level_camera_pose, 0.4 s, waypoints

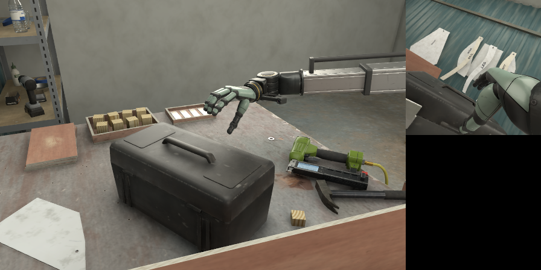R 54 358 820, -54 66 -53, -48 -75 -45, 88, tips 15 -5 124, 21 99 126, 4 99 125, -12 99 122. Camera 578, 0 44 90, 100 0 0
R513590455446566447452425455088t500500500i500500500m500500500r500500500

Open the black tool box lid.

R511600452454567442458426447088i500501500
